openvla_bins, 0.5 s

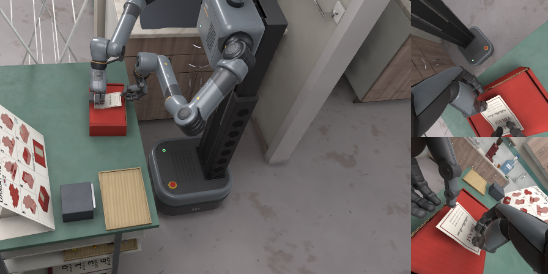R -447 -163 1880, -26 58 77, 9 81 -58, 14, tips 17 33 123, 25 63 124, 6 63 125, -14 63 121. L -336 -176 1892, -83 39 40, -51 -27 -82, 18, tips 17 -29 123, 25 -64 124, 6 -64 124, -14 -64 121. Base. Camera 1580, 20 -57 -79

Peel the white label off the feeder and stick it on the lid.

128 128 128 128 128 128 55 128 125 129 128 128 128 128 128 128 128 128 128 125 129 128 128 128 128 48 128 128 128 128 128 128 128 128 128 128 128 128 128 128 128
